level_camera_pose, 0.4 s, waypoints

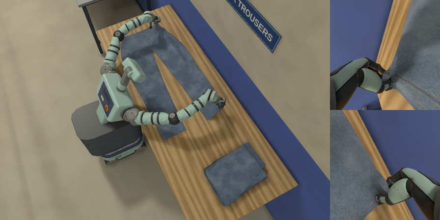R 364 1635 834, 9 95 -28, 90 4 44, 3, tips 14 26 106, 19 43 105, 3 40 106. L -125 1649 1694, -23 89 40, -90 -3 -44, 1, tips 15 -34 104, 17 -51 103, 4 -45 108. Base. Camera 1710, -2 90 45, 100 3 0
R591909459509595472590504544003t500500500i500500500m500500500 L469912674477589540410497456001t500500500i500500500m500500500 B500500500

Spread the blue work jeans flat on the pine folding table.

R591907458509595472590504544000t503537481i497478488m501486492 L468911673477589540410497456000t502470483i500510496m501519489
